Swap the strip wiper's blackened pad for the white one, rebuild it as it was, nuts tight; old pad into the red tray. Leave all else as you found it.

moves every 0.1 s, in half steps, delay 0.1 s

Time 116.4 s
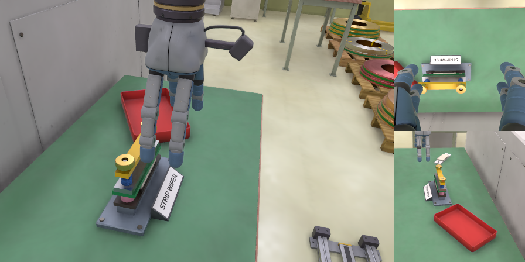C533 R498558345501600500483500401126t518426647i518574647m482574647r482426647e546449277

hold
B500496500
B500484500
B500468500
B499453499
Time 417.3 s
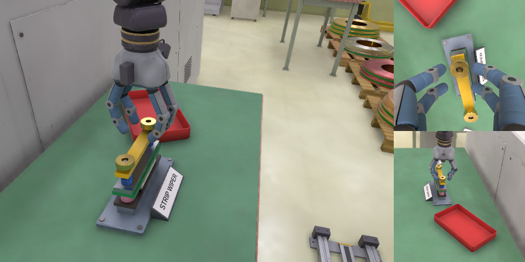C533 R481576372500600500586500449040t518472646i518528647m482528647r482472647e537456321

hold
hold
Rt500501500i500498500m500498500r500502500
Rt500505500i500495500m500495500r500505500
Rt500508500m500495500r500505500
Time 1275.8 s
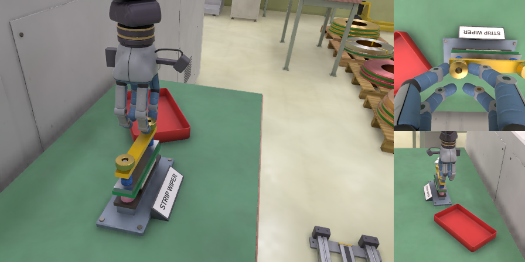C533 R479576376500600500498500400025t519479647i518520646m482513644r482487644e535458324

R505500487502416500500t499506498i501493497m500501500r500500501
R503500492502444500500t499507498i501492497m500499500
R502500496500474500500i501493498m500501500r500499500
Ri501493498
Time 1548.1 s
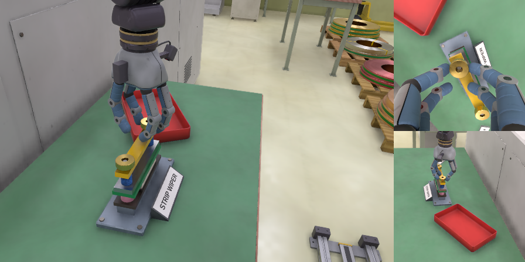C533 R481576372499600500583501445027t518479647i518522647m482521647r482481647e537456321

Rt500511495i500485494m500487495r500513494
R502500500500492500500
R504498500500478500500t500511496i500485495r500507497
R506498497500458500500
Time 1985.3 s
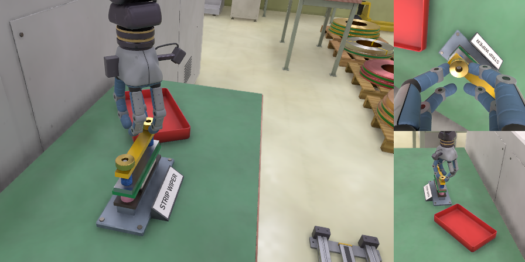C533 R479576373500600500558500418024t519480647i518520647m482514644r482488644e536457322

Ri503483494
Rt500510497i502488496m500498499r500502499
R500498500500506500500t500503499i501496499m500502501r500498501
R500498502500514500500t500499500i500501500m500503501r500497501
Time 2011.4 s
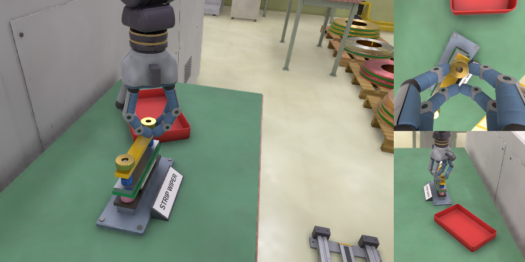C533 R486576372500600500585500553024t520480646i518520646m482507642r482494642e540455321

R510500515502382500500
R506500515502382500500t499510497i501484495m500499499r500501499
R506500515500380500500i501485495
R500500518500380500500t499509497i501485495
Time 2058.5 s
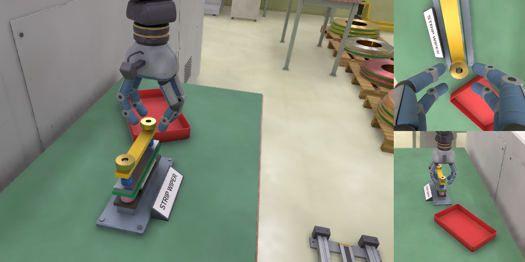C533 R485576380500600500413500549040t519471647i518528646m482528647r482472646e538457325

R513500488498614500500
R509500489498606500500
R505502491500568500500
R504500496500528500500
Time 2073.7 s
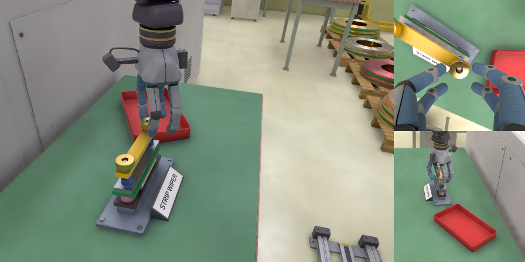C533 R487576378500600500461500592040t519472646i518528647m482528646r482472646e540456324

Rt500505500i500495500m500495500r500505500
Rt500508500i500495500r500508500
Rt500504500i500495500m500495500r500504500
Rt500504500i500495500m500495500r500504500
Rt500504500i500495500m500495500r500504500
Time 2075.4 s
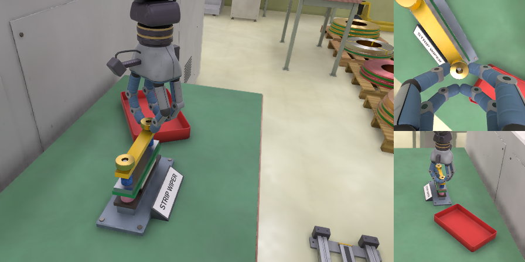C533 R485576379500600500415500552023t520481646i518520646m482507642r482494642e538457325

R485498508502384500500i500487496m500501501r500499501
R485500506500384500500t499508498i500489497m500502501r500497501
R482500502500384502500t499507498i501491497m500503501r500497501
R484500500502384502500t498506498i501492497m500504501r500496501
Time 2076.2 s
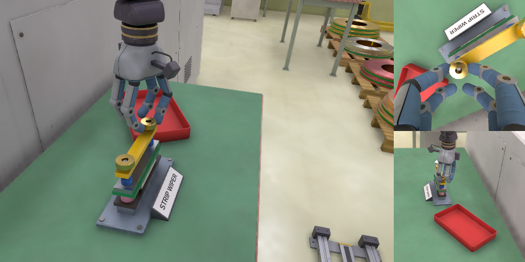C533 R480576378500600500443500418025t519479647i518520647m482513644r482487644e536458325

R494500483500386500500t499511496i501487496m500494498r500506498
R498500482500386500500i501488496m500495498r500505498
R500498482500388502500i501487496m500495498r500505498
R502498486500406502500t499511496i501487496
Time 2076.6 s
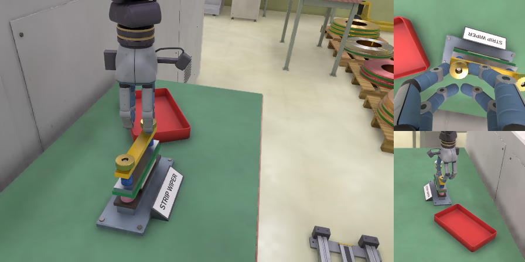C533 R479576375500600500528500404024t519479647i518520646m482508643r482492643e536457323

R505500489500430500500t499510497i501489497m500501501r500499501
R501500494500460500500i501489496m500501500r500499500
Rt499509497i501490497m500503501r500497501
Rt499507498i501492498m500504501r500496501
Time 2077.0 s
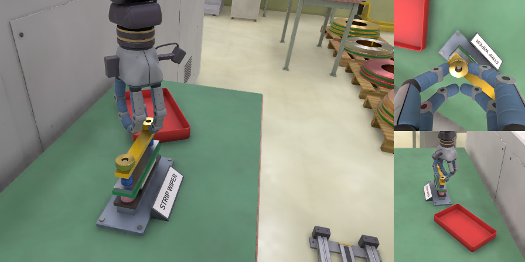C533 R480576373500600500558500418024t519479647i518520647m482509643r482491643e536457322

Ri501492497m500503501r500497501
Rt500506498i501493498m500501500r500499500
R500500500500506500500t500502500i500498500m500499500r500501500
R498500500500514500500t501500500i500501500
R496500504500528500500t500499500
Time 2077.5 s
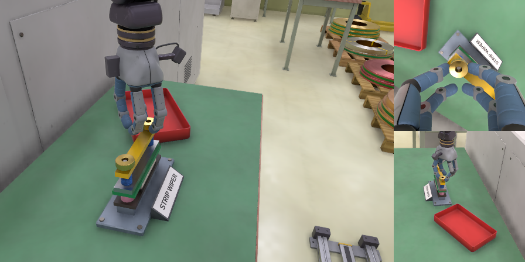C533 R480576373500600500555500417026t519478647i518520647m482511644r482489643e536457322

R497500506500544500500i500501500m500501500r500499500
R497500510500572500500t500499500i500501500
R498500514500598500500t500497500i500503500m500503500r500497500
R500502518498612500500t500493499i500506499m500511501r500489501
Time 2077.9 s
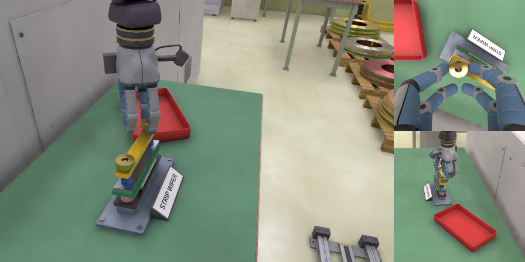C533 R479576375500600500520500402029t519477647i518522647m482511644r482489643e535458323

R502500518498616500500m500514502r500486502
R506500515498616500500t500497500i500504500m500513503r500487503
R510500515500616498500r500491502
R514502513500616498500t500501500m500505501
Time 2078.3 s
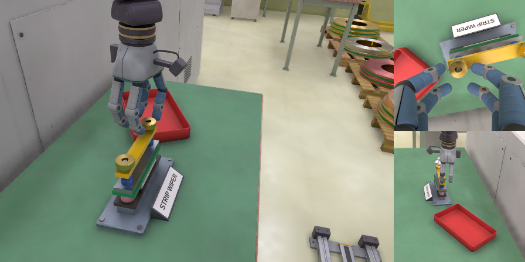C533 R480576378499600500443500418041t519471647i518527646m482524646r482476646e536458325

R515502510498616500500
R517500506498616500500
R517500504500616500500
R516500500500616500500r500499500
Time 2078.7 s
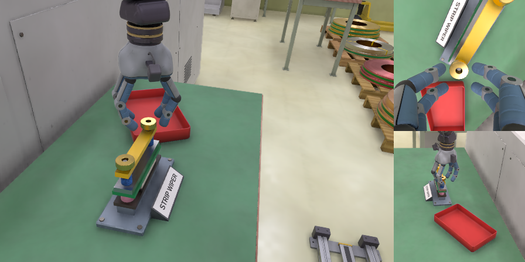C533 R483576380500600500401500485040t519472647i518528647m482528647r482473646e537458326

R518500496500616500500
R515500492498616500500
R515500490498616500500
R511500489498616500500
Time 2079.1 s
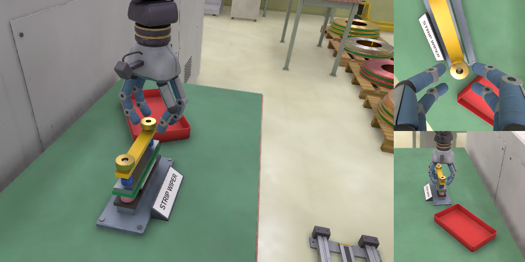C533 R486576379500600500416500554040t519472647i518528647m482528647r482472646e539457325

R508500485500616500500
R506500483500616498500
R504500481498616500500
R498500482498616500500
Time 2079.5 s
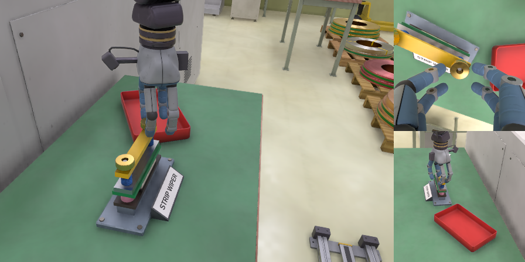C533 R488576377500600501481499598040t519472647i518528647m482528647r482472646e540455323

R496500482498616500500
R490500485500616498500
R488500487500616500500
R485500490500616500500
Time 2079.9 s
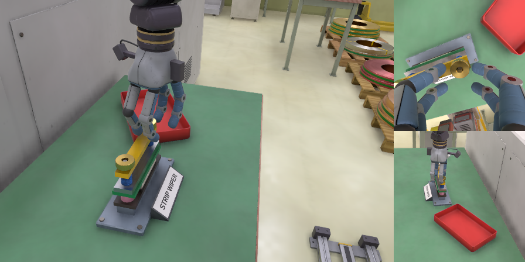C533 R487576373500600500566500575040t519472647i518528647m482528647r482472646e540455321

R485500492498616500500
R483502496498616500500
R484500498498616500500
R484500502500616500500
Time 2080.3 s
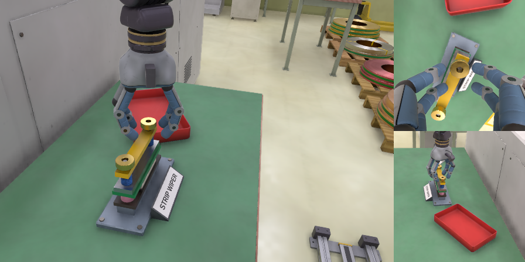C533 R483576371500600500600500504040t519472647i518528647m482528647r482472646e538455321

R484500504500608500500
R488500503500572500500
hold
hold
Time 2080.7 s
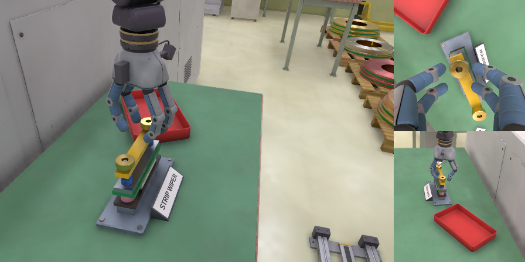C533 R481576372500600501583501445040t519472647i518528647m482528647r482472646e537456321

hold
Rt500503500i500496500m500497500r500503500
Rt500507500i500495500m500493500r500506500
Rt500510500i500495500m500495500r500510500
Rt500505500i500495500m500495500r500504500
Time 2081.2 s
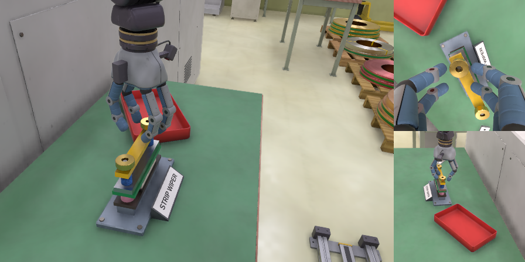C533 R481576372500600501583500445035t519474647i518525647m482526647r482474646e537456321

Rt500504500i500495500m500495500r500504500
Rt500503499i500496499m500497499r500502499
Rt500507497i500491496m500492497r500509497
Rt500511496i500485494m500487495r500514495
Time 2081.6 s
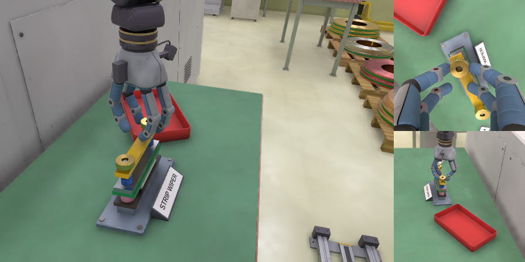C533 R481576372500600501583501445026t519479647i518522647m482519646r482481646e537456321

R502500500500496500500t500512495i500484494m500487495r500514495
R502500500500486500500t500513496i500484495m500490497
R506500497500470500500i500484495
R508500497500450500500r500502500
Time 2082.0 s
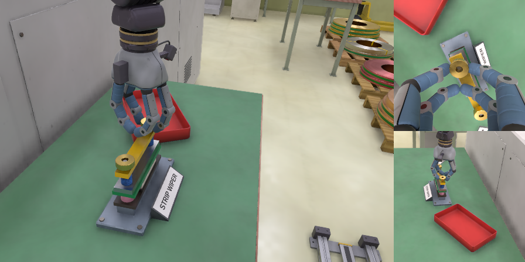C533 R481576372500600500587500450024t519481646i518521646m482507642r482494641e537456321

R512500497500426500500
R516500498500402500500t499512496i500486495m500499500r500501500
R518500500502388500500t499510496i500487495m500501500r500499500
R518500502502382500500t499509497i500488497m500502501r500498501
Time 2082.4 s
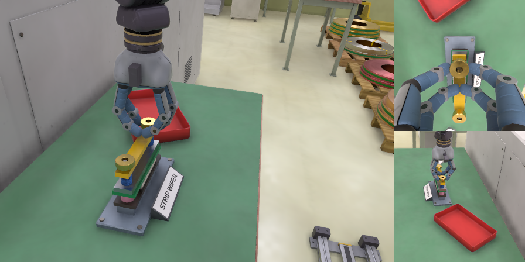C533 R484576372500600500600500504024t520480647i518520646m482507642r482493642e539455321

R517498506502380500500t499507498i500492498m500505502r500496502
R514498513500380500500t499508497i500490497m500503501r500497501
R512500513500382500500t499509497i500489496m500501500r500499500
R508500515500382500500t499508498
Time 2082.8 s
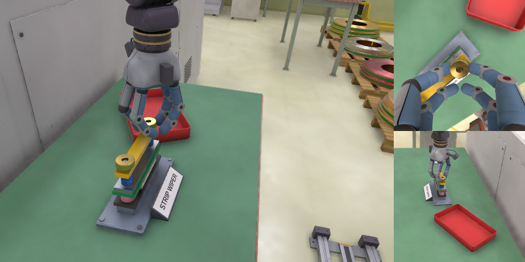C533 R487576373500600500565500576025t519480647i518521647m482511644r482490643e540455322

R508500515502380500500t499509497i501488496r500501499
R502500518502380500500t499508497
R500500518500382500500m500499500r500501500
R496500519500382500500t499509497
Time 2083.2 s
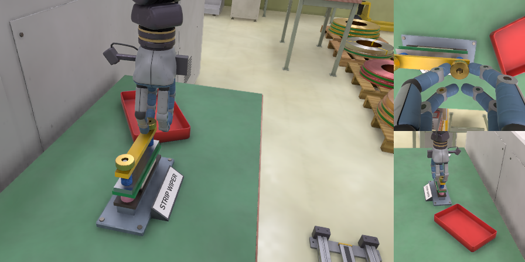C533 R487576376500600500498500600024t519481647i518521646m482510643r482491643e540455323

R492500515500382500500t500507498i501491497m500502501r500498501
R489500513502380500500t500508497i501490497m500501500r500499500
R487500512502380502500t500507498i501491498m500502501r500498501
R483500508502380502500t499506498i501492498m500503501r500497501
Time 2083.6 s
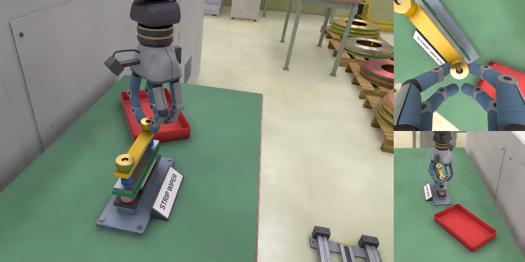C533 R486576379500600500425500566025t519480647i518521646m482511643r482490643e539457325

R483498508502382500500t499507497i501491497m500501500r500499500
R482500502502382500500t499506498i501492498m500502501r500498501
R482500498500382500500t499508498i501491498m500499500r500501500
R481500494500380500500t499511497i501488497m500496499r500504499
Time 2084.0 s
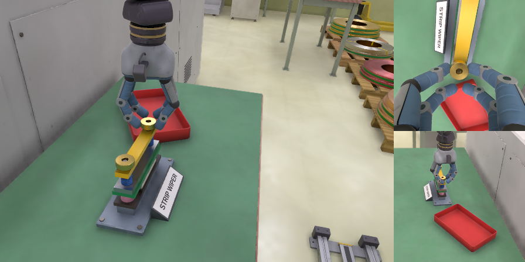C533 R483576380500600500402500480025t519480647i518521646m482513644r482488644e536458326

R483500490502380500500t499507498i501492498m500500499r500499500
R485498490502382502500i501493498r500499500
R488500485500382502500t499505498i501495498m500505501r500496501
R490500483500382502500i501496498r500496501
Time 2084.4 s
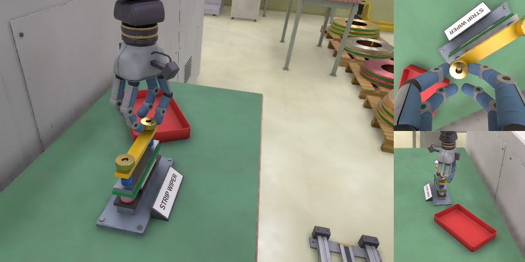C533 R480576378500600500449500414025t519480647i518520647m482512643r482489644e535458325

R496500480502380500500t500507498i501494498m500501501r500499501
R500498480502380500500i501493498
R502500484500394500500t500510497i501491498m500497499r500503499
R505500487500416500500t500510496i501490497m500495498r500505498
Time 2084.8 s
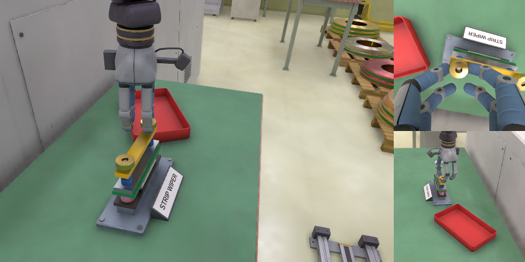C533 R479576375500600500529500404025t519479647i518520646m482514644r482487645e536457323

R505500491500446500500t499511496i501488496m500495498r500505498
R504500496500474500500i501488496
Rt499511496i501488496m500497499r500503499
Rt499512496i501487496m500497499r500503499
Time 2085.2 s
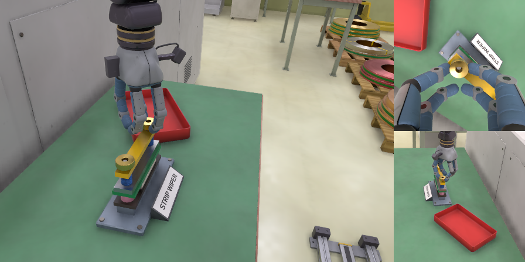C533 R480576373500600500558500419024t519480647i518520646m482509643r482492643e536457322

Ri501487496m500498500r500502499
R500500498500504500500t500506498i500493498m500499500r500501500
R498500500500510500500t501500500i500500501m500501500r500499500
R498500502500522500500t500499500i500501500m500502500r500498500
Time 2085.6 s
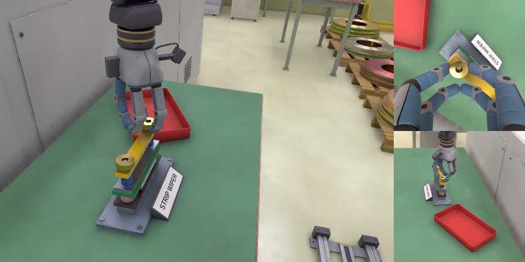C533 R480576373500600500557500418025t519479647i518520646m482508642r482493642e536457322

R496500504500536500500i500501500r500498500
R497500508500560500500t499499499i500501499m500503500r500498500
R497500512498588500500i500501499r500498500
R500500516498606500500t500496500i500505500m500506501r500494501
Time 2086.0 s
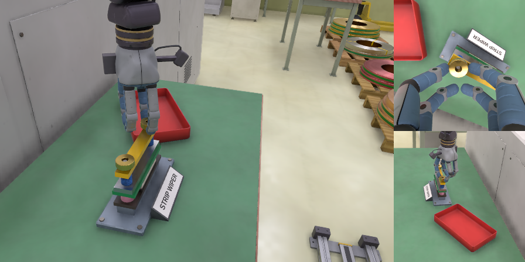C533 R479576375500600500519500402029t519477646i518522646m482511642r482491642e535457323

R502500518498614500500t500493500i500507500m500513503r500486503
R504500518500614500500m500514503r500485503
R508500515500614498500t500497500i500503500m500512503r500487503
R510500513500614498500t500501500m500507502
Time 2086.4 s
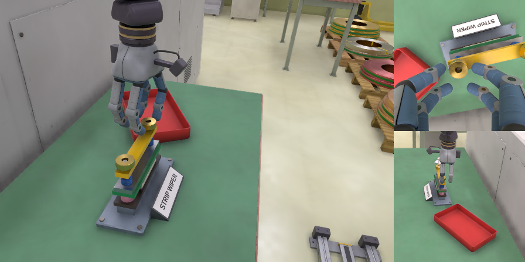C533 R480576378500600500443500417042t519470647i518528646m482524645r482477645e535458325

R514500513498616500500m500504501r500496501
R515500510498616500500t500501500
R517500506500616500500
R516502500500614500500m500501500r500499500
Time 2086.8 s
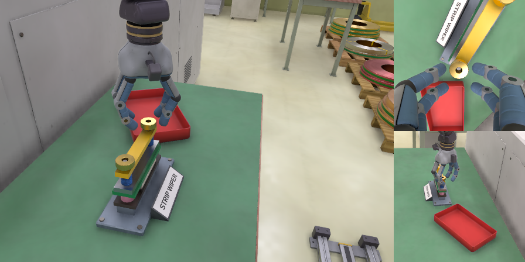C533 R483576380500600500401500484040t519472647i518528646m482527646r482473646e537458326

R518500498500614500500
R518500496498614500500
R515500492498616500500
R513500488498616500500
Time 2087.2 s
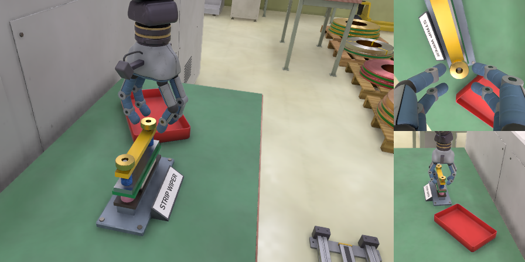C533 R486576379500600500420500560040t519472647i518528646m482528646r482472646e539457325

R511500487500614500500
R507500489500590498500
R503500494500548498500
R500500498
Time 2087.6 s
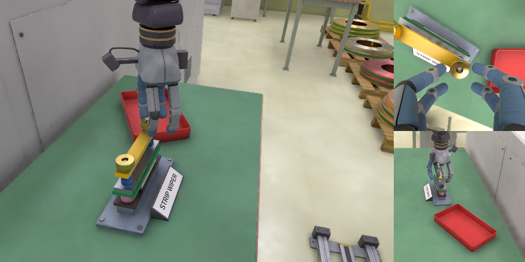C533 R488576377500600500469500595040t519472647i518528646m482528646r482472646e540456323

hold
hold
Rt500503500i500497500m500497500r500503500
Rt500507500i500494500m500493500r500507500
Rt500505500i500491500m500495500r500505500
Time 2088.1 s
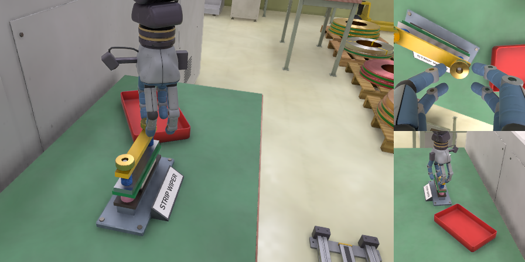C533 R488576377500600500469500595038t519473647i518527646m482527646r482473646e540456323

Rt500505500i500496500m500495500r500505500
Rt500505500i500496500m500495500r500505500
Rt500501500i500498500m500498500r500502500
Rt500505498i500492498m500493498r500507498
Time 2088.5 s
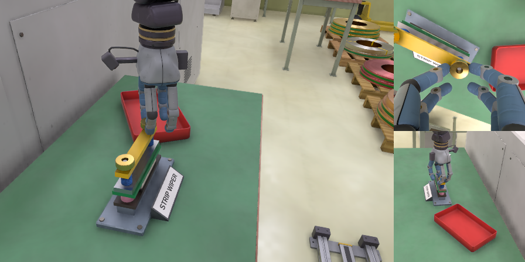C533 R487576377500600500469500595027t519479647i518522647m482520646r482480646e540456323

Rt500508497i500486496m500489496r500511496
R500500500500496500500t500509496i500485494m500488495r500512495
R500500502500486500500t500511496i500483494m500490496r500510496
R498500504500468500500i500483494m500494498r500506498
